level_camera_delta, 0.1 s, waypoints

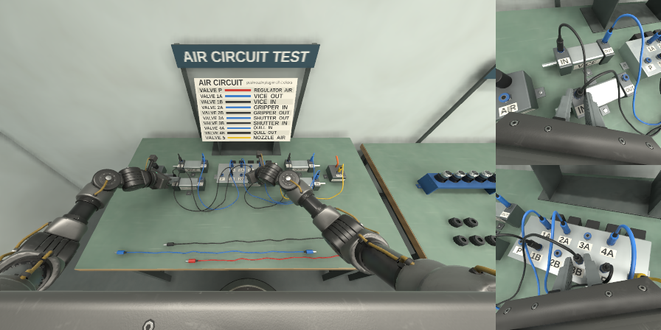R 20 710 508, -31 77 56, 87 0 49, 22. L -353 705 482, 34 76 55, 86 0 -52, 22. Base. Head 0 52. Camera 775, 0 78 62, 100 0 0

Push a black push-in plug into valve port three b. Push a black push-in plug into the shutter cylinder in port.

R504488493500499499500 L496488493500501501500 B500500500 E503498
